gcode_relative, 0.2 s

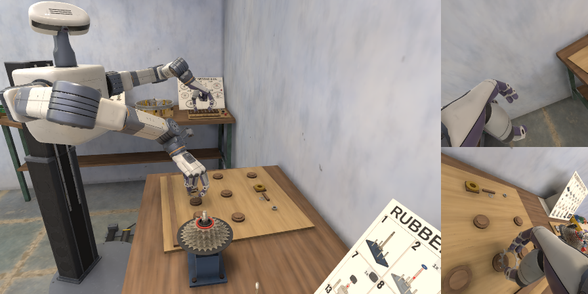R 571 -125 64, -1 -3 -100, 94 -34 0, 36, tips 15 22 124, 23 71 125, 6 74 125, -10 43 56, -22 42 51. L 467 362 237, 1 -1 -100, -86 -50 -1, 55, tips 15 -12 124, 24 -82 125, 7 -82 125, -10 -40 66, -21 -39 59. Base. Camera 814 -871 526, -19 91 -36, 98 20 0

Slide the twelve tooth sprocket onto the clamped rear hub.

T1 G91 G1 X9.4 Y-22.2 Z18.7 A0.5 B0.1 C-0.5 S21.3
T2 G91 G1 X0.0 Y0.0 Z0.0 A0.0 B0.0 C0.0 S55.7
